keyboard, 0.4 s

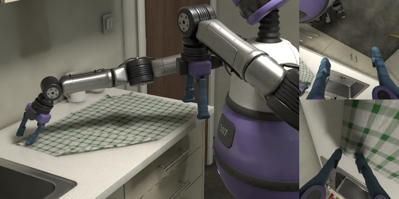R -465 734 1613, -52 85 -4, 74 42 -53, 36. L 101 435 1116, 0 100 0, 23 0 -97, 100. Camera 763, -1 35 94, 100 2 0

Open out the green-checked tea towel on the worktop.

R> d3 r22 w2 k1 e2 l1
